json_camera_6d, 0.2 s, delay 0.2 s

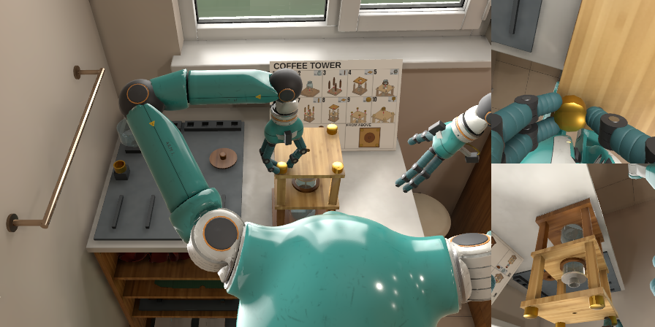R 385 -4 1124, -48 43 76, -35 70 -62, 126, tips 0 -75 146, 12 74 147, -12 74 147. L 90 1 1169, 3 70 71, 98 -17 12, 19, tips 0 18 145, 12 -17 146, -12 -18 147. Base. Camera 1971, -4 -68 -74
{"right": {"position": [0.385, -0.004, 1.124], "rotation": [0.805, 0.563, 0.185, -0.349, 0.703, -0.620], "gripper": 0.126, "thumb": [0.000, -0.075, 0.146], "index": [0.012, 0.074, 0.147], "middle": [-0.012, 0.074, 0.147]}, "left": {"position": [0.090, 0.001, 1.169], "rotation": [-0.209, -0.692, 0.691, 0.977, -0.171, 0.124], "gripper": 0.019, "thumb": [0.000, 0.018, 0.145], "index": [0.012, -0.017, 0.146], "middle": [-0.012, -0.018, 0.147]}, "base": [0.000, 0.000, 0.000]}

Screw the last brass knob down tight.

{"right": {"position": [0.385, -0.004, 1.124], "rotation": [0.805, 0.564, 0.184, -0.349, 0.701, -0.622], "gripper": 0.126, "thumb": [0.000, -0.075, 0.146], "index": [0.012, 0.074, 0.147], "middle": [-0.012, 0.074, 0.147]}, "left": {"position": [0.091, 0.003, 1.168], "rotation": [0.689, -0.528, 0.497, 0.725, 0.496, -0.477], "gripper": 0.004, "thumb": [0.000, 0.006, 0.140], "index": [0.012, -0.009, 0.144], "middle": [-0.012, -0.006, 0.143]}, "base": [0.000, 0.000, 0.000]}
